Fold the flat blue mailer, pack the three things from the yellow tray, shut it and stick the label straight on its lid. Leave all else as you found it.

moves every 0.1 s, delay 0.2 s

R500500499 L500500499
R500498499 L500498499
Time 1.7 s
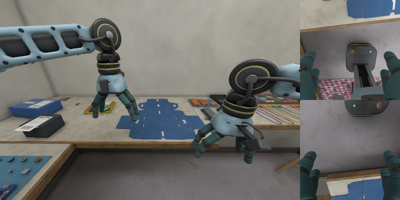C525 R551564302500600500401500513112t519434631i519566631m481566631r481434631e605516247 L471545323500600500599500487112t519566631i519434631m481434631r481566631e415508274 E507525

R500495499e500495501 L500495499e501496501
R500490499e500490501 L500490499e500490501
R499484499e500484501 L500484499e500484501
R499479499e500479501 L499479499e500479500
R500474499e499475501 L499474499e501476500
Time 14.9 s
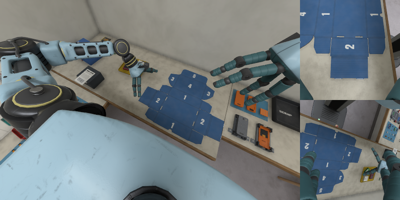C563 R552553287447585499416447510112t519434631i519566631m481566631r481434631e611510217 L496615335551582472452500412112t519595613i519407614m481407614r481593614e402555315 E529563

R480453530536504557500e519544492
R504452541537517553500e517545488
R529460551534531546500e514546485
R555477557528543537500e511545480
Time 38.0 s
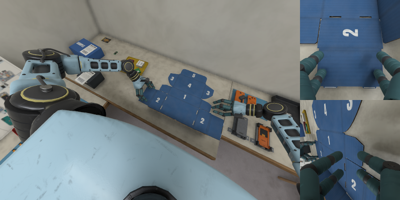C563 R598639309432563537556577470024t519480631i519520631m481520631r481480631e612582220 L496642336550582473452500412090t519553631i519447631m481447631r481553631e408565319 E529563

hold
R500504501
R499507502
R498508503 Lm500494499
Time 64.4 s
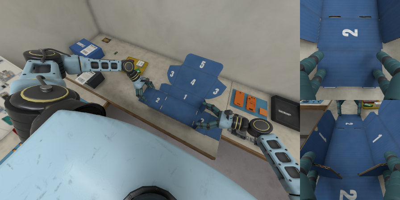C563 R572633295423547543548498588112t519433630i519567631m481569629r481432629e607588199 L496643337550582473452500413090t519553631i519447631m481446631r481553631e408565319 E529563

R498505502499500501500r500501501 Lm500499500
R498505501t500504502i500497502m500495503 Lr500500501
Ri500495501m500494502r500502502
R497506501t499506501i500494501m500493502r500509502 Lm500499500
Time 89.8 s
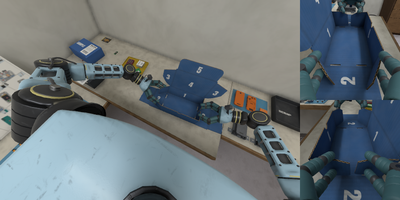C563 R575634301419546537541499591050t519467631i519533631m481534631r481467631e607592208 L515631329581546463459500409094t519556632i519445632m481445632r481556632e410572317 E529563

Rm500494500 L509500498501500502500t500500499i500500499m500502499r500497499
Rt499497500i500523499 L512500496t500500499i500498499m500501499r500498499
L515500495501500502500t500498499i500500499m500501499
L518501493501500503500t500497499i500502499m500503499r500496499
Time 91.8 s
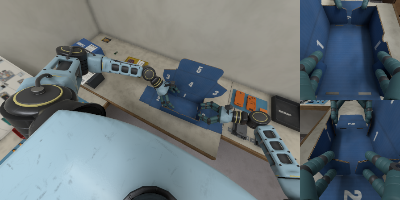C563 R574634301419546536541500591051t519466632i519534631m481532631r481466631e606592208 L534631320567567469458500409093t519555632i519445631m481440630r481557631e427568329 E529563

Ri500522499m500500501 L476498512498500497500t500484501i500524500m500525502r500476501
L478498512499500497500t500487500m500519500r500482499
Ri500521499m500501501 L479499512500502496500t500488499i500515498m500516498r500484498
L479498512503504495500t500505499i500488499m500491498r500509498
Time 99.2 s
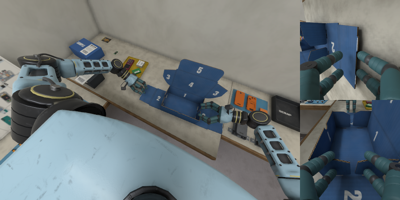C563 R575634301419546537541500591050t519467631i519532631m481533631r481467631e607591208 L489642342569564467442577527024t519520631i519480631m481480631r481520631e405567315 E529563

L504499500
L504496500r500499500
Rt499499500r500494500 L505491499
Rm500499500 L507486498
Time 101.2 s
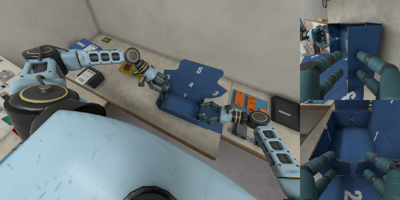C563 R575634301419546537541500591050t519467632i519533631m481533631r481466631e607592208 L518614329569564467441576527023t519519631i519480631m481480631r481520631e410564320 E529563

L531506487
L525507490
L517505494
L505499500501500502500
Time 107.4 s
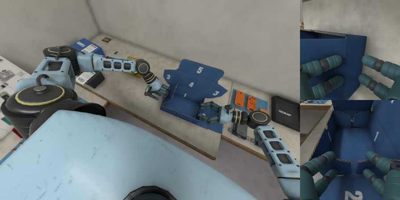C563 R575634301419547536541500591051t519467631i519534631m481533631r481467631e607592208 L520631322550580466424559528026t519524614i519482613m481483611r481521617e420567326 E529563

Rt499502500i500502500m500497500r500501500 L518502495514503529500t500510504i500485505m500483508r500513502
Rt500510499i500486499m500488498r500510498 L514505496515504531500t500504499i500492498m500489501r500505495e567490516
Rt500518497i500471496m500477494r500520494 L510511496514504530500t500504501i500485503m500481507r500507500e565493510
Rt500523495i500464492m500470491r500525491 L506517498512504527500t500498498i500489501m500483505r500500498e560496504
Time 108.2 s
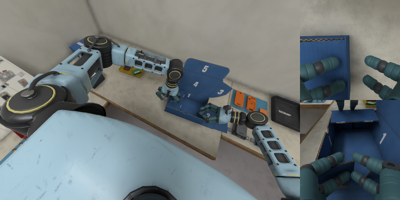C563 R575636301419547536542502591010t519483627i519510625m481508625r481493624e606592209 L527633320499599489409504541036t519529613i519477607m481485603r481529613e453563335 E529563

Ri500511503 Lt500499499i500490508m500474513
Rt500503501i500498501m500500501r500498502 Li500489508m500471512
Rt500511499i500494499m500494499r500507500 L501504500i500491506m500474510
Rm500494500 Lm500477509
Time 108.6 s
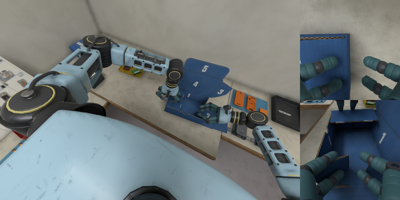C563 R574636300419547536542502591035t519472630i519523630m481521629r481481629e606592208 L526632320501600490409505541036t519527611i519475609m481480606r481527612e452563334 E529563

Rt500497500i500506501m500508501r500490502 Lm500477507
Rt499493500i500509501m500511501r500485502 Li500496501m500478507
Rt499493500i500509501m500512501 Li500503497
Rm500509501r500488502 Li500504496m500486500
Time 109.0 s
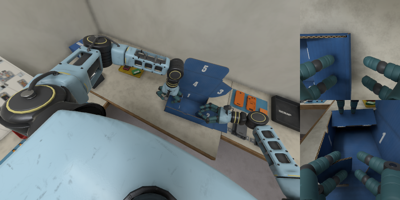C563 R574636300419547536542502591026t519477630i519519629m481516629r481487628e606592208 L527632320501600490409505541042t519527611i519469615m481471613r481527612e452563334 E529563

Rt500499501i500506501m500509502r500490502 Li500504497m500490498
Rt500510500i500497500m500498501r500504501 Li500502498m500493496
Rm500498501r500504501 Lm500495495
R501502500i500497500r500503501 Lm500496495
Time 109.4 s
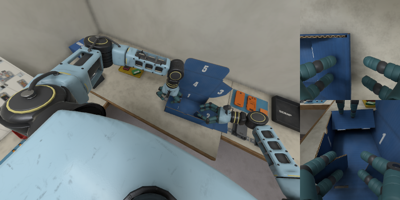C563 R574636300419547536542502591040t519469631i519526630m481522629r481479629e606592207 L527633319500599490409504541039t519527611i519472612m481464618r481527612e452563334 E529563

Rt500493500i500507501m500511501r500485502 Lm500496495
Lm500495496
Lm500495496
Ri500506500
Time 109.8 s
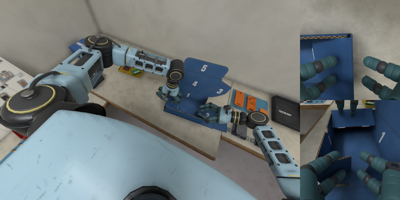C563 R574636300419547536542502591037t519472631i519525631m481521630r481482629e605592207 L526633319499599490409504541038t519527611i519473611m481470614r481527612e452563334 E529563

Rt499512500i500496500m500498501r500503501 Lm500494497
hold
Lm500493498
Rt499494499i500507500m500510500r500486501
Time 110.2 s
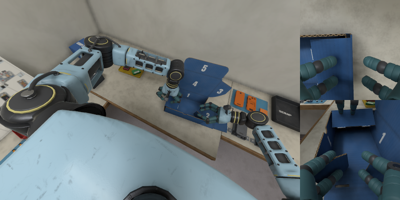C563 R574636300419547536542502591039t519472632i519526631m481522630r481481630e605592207 L527633319499599490409503541038t519527611i519473611m481473611r481527612e453563334 E529563

Rm500511500 Lm500491500
Ri500507500
Rt499504500i500497500m500502501r500495502
Rt499512500i500495500m500498501r500503502 Lm500491500
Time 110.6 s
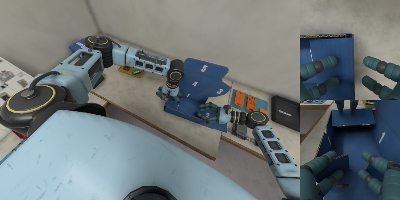C563 R574636300419547536542502591041t519470631i519527631m481523630r481480629e605592207 L526633319499599490409504541038t519527611i519473611m481474610r481527612e452563334 E529563

hold
Lm500490501
Rt500493499i500507500m500511500r500485501
hold
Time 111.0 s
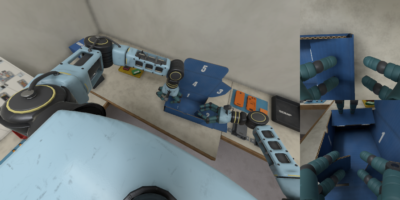C563 R574636300419547536542502591034t519475632i519525631m481522630r481483630e605592207 L526633319499599490409503541038t519527611i519473611m481474610r481527612e452563334 E529563

Lm500489501
Rt499509500i500497500m500498501r500502501 Lm500489501
hold
Lm500489501
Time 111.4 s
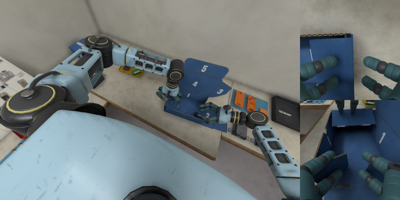C563 R574636300419547536542502591045t520467631i519528631m481524629r481478629e606592207 L527633319499599490409504541038t519527611i519473611m481474611r481527612e453563334 E529563

Rt499494500i500506501m500510501r500486502
hold
R500501500i500507500
R503499502501498499500i500506500m500510501r500487501 Lm500490501
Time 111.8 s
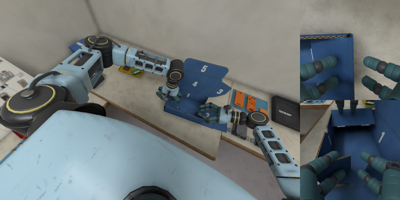C563 R574636300419547536542502591039t519472632i519526631m481522630r481481630e605592207 L526633319499599490409503541038t519527611i519473611m481473611r481527612e452563334 E529563

R506497504502497499500t500498500i500507500m500512501r500487501
R508495506502496499500t500498499i500506500m500512501r500487501
R509494506502497500500t499498499i500506500m500512501r500486501
R511493504502498500500i500505500m500510500r500485501
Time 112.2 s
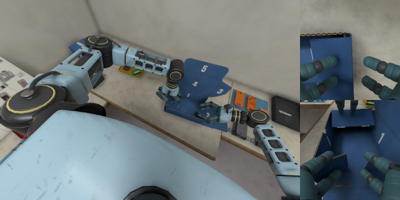C563 R575635301419547535540501592052t519464632i519532631m481528631r481475630e606592208 L526633319499599490409504541038t519527611i519473611m481472612r481527612e452563334 E529563

R512494502t499502500i500505500m500508500r500484501 Lm500491500
R512496500i500503500r500485501
R511499499500499500500t500501500i500498500m500499500r500493501
R508503499t500505499i500492499m500491499r500503500 Lm500492499
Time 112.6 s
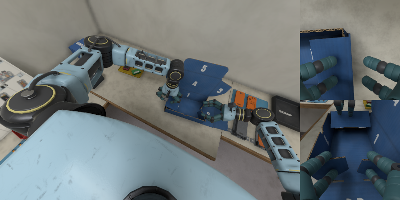C563 R578634302418547534538499593060t519461631i519537631m481537631r481469630e606591211 L526633319499599490409504541038t519527611i519473611m481472612r481527612e452563333 E529563

R504507499t500509499i500485498m500484498r500512498
R500509500t500512499i500482497m500480497r500517497
R499509500t500509499i500490498m500488498r500511498 Lm500492500
R498507500t500502500i500500501m500499500r500501500
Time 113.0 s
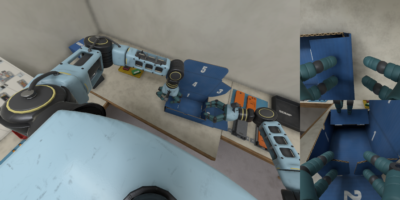C563 R582634302418547533537499593044t519468630i519528630m481529630r481471630e606591212 L526633319499599490409503541038t519527611i519473611m481473611r481527612e452563334 E529563

Rt499498501i500507502m500506502r500494502
R499505500t499497501i500509502m500509502r500491502
Rt499496501i500510502m500508502r500491502
Ri500510501m500508501r500491501
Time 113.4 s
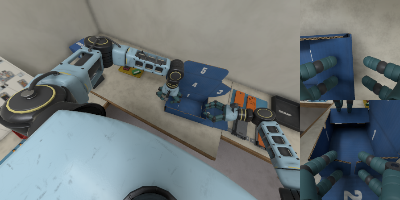C563 R582635302418546533537499593034t520471630i519521629m481523629r481477629e606592213 L526633320499599490409503541038t519527611i519473611m481473611r481527612e453563334 E529563

Rt499496500i500511501m500508501r500492501 Lt500501501i500499501m500491501
Rt499496500m500508501 L499498500498498499500
Ri500511502r500494501 L499495499497495497500t500501501m500490501r500501501
Ri500512502r500494501 L501493498496493495500t500502502i500498502m500489502r500502502
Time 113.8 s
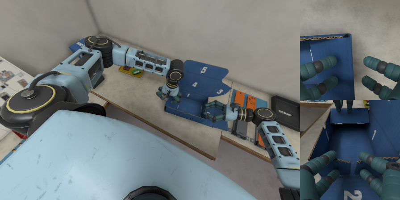C563 R582635303418546533537499593036t520470631i519522629m481526630r481473629e606591213 L527633320499599490409503541038t519527611i519473611m481473611r481527612e453563334 E529563

Rm500507501 L503494497496493494500m500488502
Rt499496500 L506495497496495494500t500505504i500495504m500484504r500505504
L509498497497498494500m500484504
L511501497498499495500t500504503i500496503m500483504r500505503
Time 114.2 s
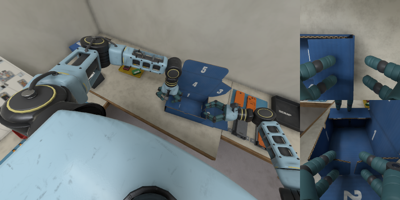C563 R582635303418547533537499593037t520469630i519523629m481528630r481472630e606591213 L527631319505599486407509535042t519529613i519471613m481471613r481529613e450563334 E529563

Rt499496501 L511503496i500497502m500485502r500503502
L509503496499500498500
Rr500494502 L505502498499500499500m500491498
L502501499m500493498
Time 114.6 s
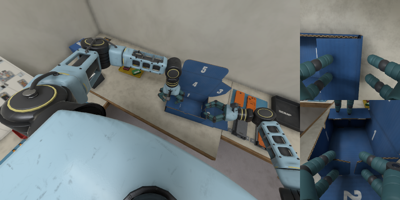C563 R582635303418547533537499593038t520469630i519523629m481529630r481471630e606591213 L530631318511598484407516532052t519534617i519466617m481462619r481534617e449565334 E529563

Rr500495501 Lm500494497
Lm500494497
Lm500495497
hold
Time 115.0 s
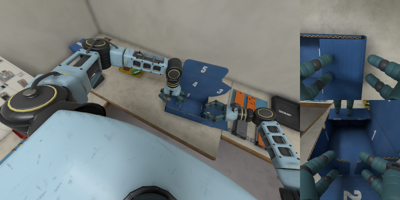C563 R582635303418547533537499593039t520468631i519523629m481529630r481470630e606591213 L532631317512598483407517532053t519534617i519466617m481462619r481535617e450565334 E529563

Lm500494498
L499500500m500494498
L498500500
Lm500494498
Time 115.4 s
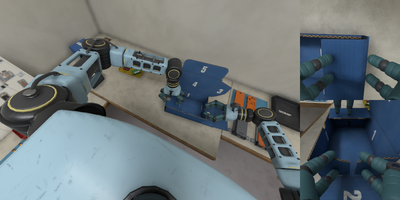C563 R582635303418547533537499593039t520468631i519523629m481529630r481470630e606591213 L532631317512598483407517532053t519534617i519466617m481465618r481535617e450565334 E529563

hold
hold
L502504499502501504500i500501499m500494498r500499499
L504509498503501508500i500501500m500497499r500499500
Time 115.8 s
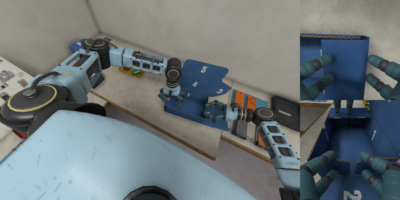C563 R582635303418547533537499593039t520468631i519523629m481529630r481470630e606591213 L531631317512598483407517532053t519534617i519466617m481466617r481535618e449565334 E529563

L504513498504501512500t500497499i500505499m500504499r500495499
L502516499505501514500t500494498i500509498m500509498r500491498
L499517500t500490496i500515495m500515495r500485495e522499498
L497516501502501506500t500487495i500519492m500521492r500480492e511502498
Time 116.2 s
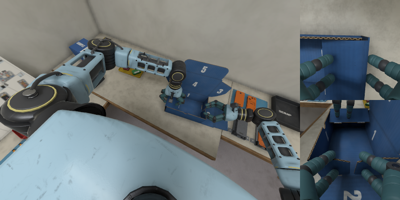C563 R582635303418547533537499593039t520468631i519523629m481529630r481470630e606591213 L532633317505599485406510533051t519534617i519467617m481467616r481534617e455565333 E529563

L496515501t500489496i500516493m500518493r500483493e501502499
L497514501i500508495m500511495r500487494e501506498
Lt500495493i500502494m500504493r500492492
Lt500500496i500496497m500498497r500498496
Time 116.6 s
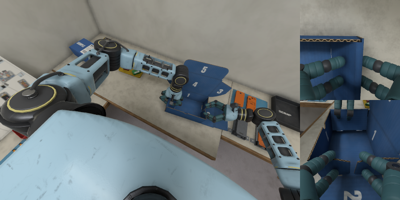C563 R582635303418547533537499593039t520468631i519523629m481530630r481471630e607592213 L531639317495599489406500534018t519521612i519487610m481483611r481520611e460566333 E529563

L502504499t500502498i500494500m500494500r500502499
Lt500503501i500493502m500493502r500503502
Lt500503501i500493503r500503502
Lm500496501r500503501
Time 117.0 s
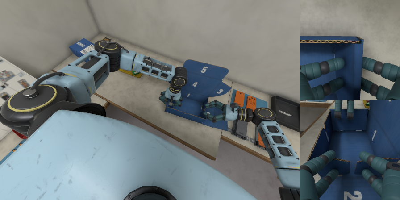C563 R582635303418547533537499593039t520468631i519523629m481530630r481471630e606592214 L530641317495599489406500534021t519521608i519484606m481482608r481520608e460567333 E529563

Lt500502501i500496502
Li500497501
Lm500499501
Lt500501500i500498500m500499501r500501500
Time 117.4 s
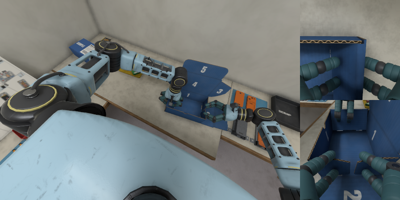C563 R582635303418546533537499593039t520468631i519523629m481530630r481470630e606592214 L530641317495599489406499535029t519523609i519478609m481477609r481523609e460567332 E529563

hold
R499505500 L499503501t500501500i500499501m500498501r500501501
R499504500 L498505501i500499500r500501500
R499503500 L498506501
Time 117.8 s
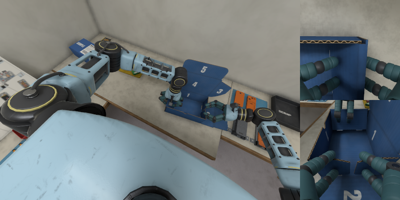C563 R582635303418546533537499593039t520468631i519523629m481530630r481470630e606591213 L530641317495599489406500535033t519525610i519476609m481476609r481524609e460567332 E529563

R498502500 L497506500m500501500
R498501500 L497505500t500498499i500503499m500504499r500497499
L496505500t500497498i500505498m500505498r500495498
R499500500 L496504501t500497498i500505498m500505498r500495498
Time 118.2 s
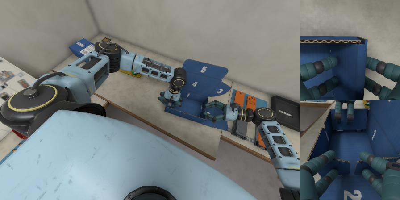C563 R582635303418547533537499593040t520468631i519524629m481531630r481470630e606591213 L529643317495599489406500535034t519525610i519475609m481476609r481525609e459567332 E529563

L496504501t500497499i500504498m500505499r500496498
Li500503499r500497499
R498501499 L497502501i500503499m500504499
L496503500t500498500r500497500
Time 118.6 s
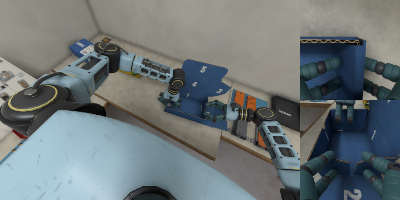C563 R582635302418547533537499593045t519467631i519527630m481533630r481468630e606591213 L528644317495599489406499535025t519521608i519480607m481480607r481520607e458568332 E529563

L495503499t500498499i500503499m500504499r500497499
L494504496t500497499i500504499m500505499r500496499
L493505494499500500500t500497499i500504499m500505499r500496499
L494505495t500497499i500505498m500505498r500496498
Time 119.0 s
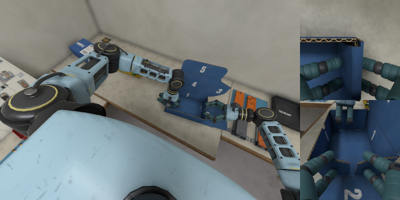C563 R582634302418547533537499593047t519466631i519529630m481534631r481468630e606591212 L527645317495599489406499535021t519519607i519482607m481482607r481517607e457568332 E529563

L495504497m500505498r500495498
L496504498t500498499i500505498m500505498
Lt500498499m500506498r500494498
Lt500497499i500506498
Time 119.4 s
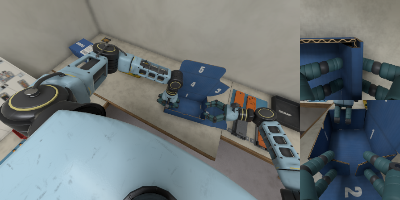C563 R582634302418547533537499593048t519466631i519530630m481534631r481468630e606591212 L526645316495599488406500534017t519517607i519484606m481484606r481517606e456569332 E529563

Lt500497498i500506497m500507497r500493497
Li500507497r500492496
Lt500497498i500507496m500508497
Lt500496498i500508496r500491496
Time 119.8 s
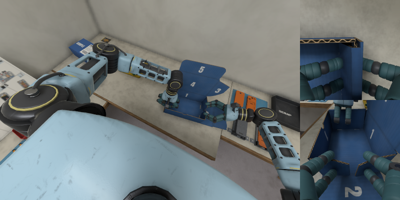C563 R582634302418547533537499593048t519466631i519530630m481534631r481468630e606591212 L526645316495599488406500534016t519516607i519484606m481484606r481516606e456569332 E529563

Lt500496497m500509496r500491495
Li500509495r500490494
Lt500495497m500509495
Li500509495m500509495r500489494
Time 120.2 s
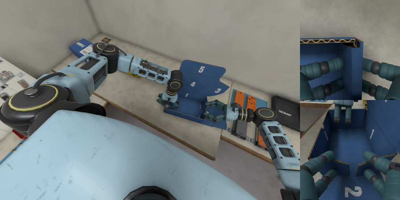C563 R582634302418547533537499593048t519466631i519530630m481534631r481467630e606591212 L526645316495599488406500534014t519516607i519485606m481485606r481516606e456569332 E529563

Lt500495496m500509495
Lt500495496r500489494
R498502500 Li500508495m500508496
Lr500490494
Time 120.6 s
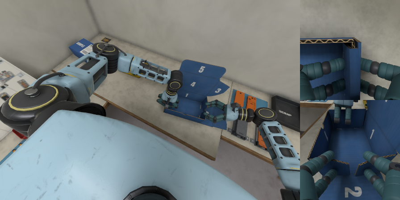C563 R582634302418547533537499593048t519466631i519530630m481534631r481467630e606591212 L526645316495599488406500534011t519514606i519487605m481488604r481514605e456569332 E529563

Lt500496496
Li500506497m500505498r500491495
Lt500496496r500491495
Lt500496495i500506496m500505497r500490494
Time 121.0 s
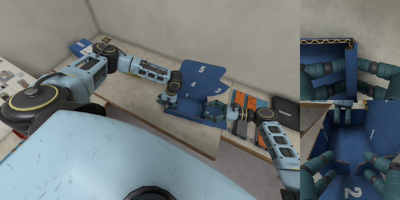C563 R582634302418547533537499593048t519466631i519530630m481534631r481467630e606591212 L526646316495599488406500534005t519512606i519491603m481491603r481512604e456569332 E529563

Li500507495m500506496
L501501498498500495500t500495494r500489493
L501500498496499490500i500508495
L502501498495499485500
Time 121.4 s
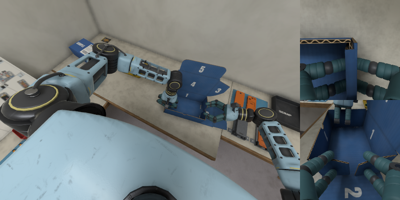C563 R582634302418547533537499593049t519466631i519530630m481534631r481467630e606591212 L526646316495599488406500534005t519512606i519491604m481492604r481512604e456569332 E529563

L502501498494499482500i500508494m500507495
L502500498494499482500
L502500498494499484500
L502501498496499489500i500509492m500508493r500490494
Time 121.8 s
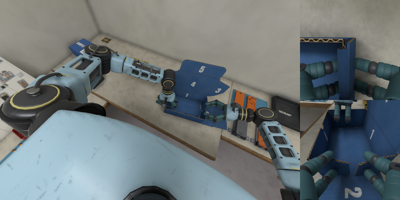C563 R582634302418547533537499593049t519466631i519530630m481534631r481467630e606591212 L527646316512598483407517531005t519511605i519491605m481491605r481511603e448570332 E529563

hold
L501502498500501502500i500510491
L500502498503503509500m500509492r500490495
L500502498505504515500
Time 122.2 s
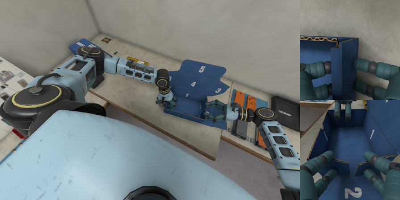C563 R582634302418547533537499593049t519466631i519531630m481534631r481467630e606591212 L527645316523595479408529528005t519511605i519490606m481491606r481511603e441571331 E529563

L499502499506504518500
L499501499506503517500t500495494m500508493e533495502
L499501499505503514500i500509492
L499501499504502509500
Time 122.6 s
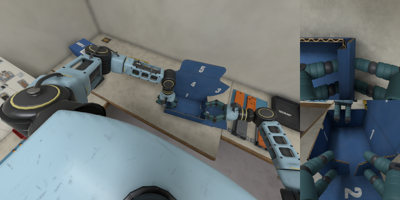C563 R582634302418547533537499593049t519466631i519531630m481534631r481467630e606591212 L526646316506599484406511532004t519511605i519491605m481492604r481511604e449570331 E529563

Li500508493
Lt500495493m500507495
Li500508494
hold
